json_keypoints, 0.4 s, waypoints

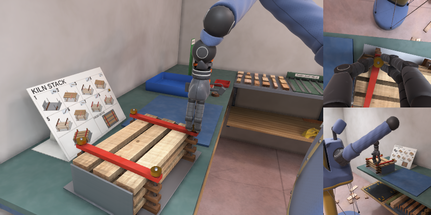R 515 -26 1012, -1 1 -100, -31 95 1, 16, tips 0 -20 175, 15 18 177, -15 19 177. Base. Camera 193 617 1372, 55 -74 -39, -79 -61 5
{"arm": {"points": [516.2, -26.4, 1131.8, 521.0, -42.7, 1011.7, 510.0, -8.8, 1011.9], "thumb": [0.0, -19.6, 175.4], "index": [15.2, 18.0, 177.1], "middle": [-15.2, 19.2, 177.2]}, "base": [0.0, 0.0, 0.000]}

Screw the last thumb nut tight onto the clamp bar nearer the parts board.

{"arm": {"points": [514.2, -25.4, 1129.6, 508.8, -34.9, 1009.6, 517.9, -16.2, 1009.5], "thumb": [0.0, -1.0, 167.4], "index": [15.2, 4.6, 172.3], "middle": [-15.2, 1.7, 170.6]}, "base": [0.0, -0.1, 0.000]}
